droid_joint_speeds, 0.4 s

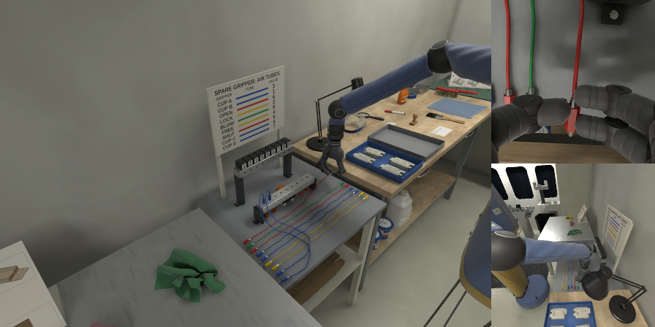R joints 86 45 -119 84 -59 -1 135, 792 -435 56, 1 -1 -100, 100 -9 1, 3, tips 0 -14 158, 15 10 160, -15 13 160. Torso joints 937. Base. Camera 176 684 941, 63 -55 -54, -69 -72 -7

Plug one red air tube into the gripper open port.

[0.01, 0.00, 0.01, 0.01, -0.01, 0.00, 0.00, 1.00, 0.000, 0.000, 0.000, 0.000, 0.000, 0.000, 0.000, 0.000, 0.000, 0.000, 0.000, 0.000, 0.000]
